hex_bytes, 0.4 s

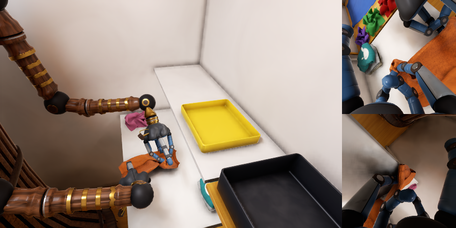R -162 786 537, -28 69 67, -27 -72 64, 46, tips 0 -12 176, 140 0 161, 0 54 179, 25 0 114. L -13 710 598, 31 76 -56, -93 11 -36, 0, tips 0 6 176, 139 0 161, 0 -14 180, 26 0 113. Camera 1615, 2 59 81, 100 -3 0

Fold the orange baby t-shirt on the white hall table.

8857F17F17E57E281FC2B800800800800800800800800800800800800800800800800800800FFF800800800800800800800800800800800800
